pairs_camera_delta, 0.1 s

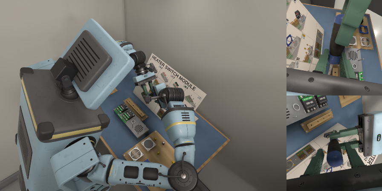R 60 0 974, -30 -1 95, -36 -92 -12, 52. L 40 -3 1024, 35 92 16, -85 38 -36, 26. Base. Camera 973, 4 -64 -76

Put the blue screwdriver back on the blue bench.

R: position x=+10 y=+0 z=-31 | L: position x=-8 y=-2 z=+4 rotation rx=+0.6 ry=+1.5 rz=+2.1 grip=-26 | base forward=+0 left=+0 turn_left=+0.0
